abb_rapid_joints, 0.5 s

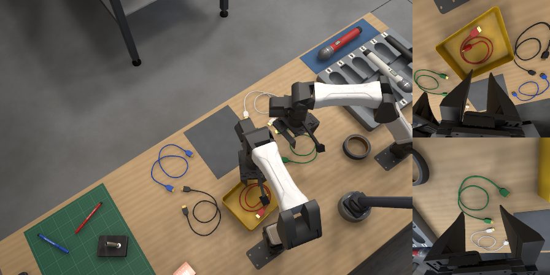R joints 51 38 59 89 91 51, 278 15 904, -4 -8 -100, -1 100 -8, 75. L joints 14 -10 108 82 90 -18, 240 269 946, -1 0 -100, 54 84 0, 35. Camera 8 553 2045, 38 -21 -90, -56 -82 -4
T_ROB_R: MoveAbsJ [50.9,37.6,58.9,88.7,91.3,50.7], vmax, fine, tool0;
T_ROB_R: g_MoveTo 75.0;
T_ROB_L: MoveAbsJ [14.2,-9.8,108.0,82.2,90.0,-18.2], vmax, fine, tool0;
T_ROB_L: g_MoveTo 35.0;

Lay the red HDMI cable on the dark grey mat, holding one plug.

T_ROB_L: MoveAbsJ [28.1,-18.4,123.2,74.4,89.6,-36.1], vmax, fine, tool0;
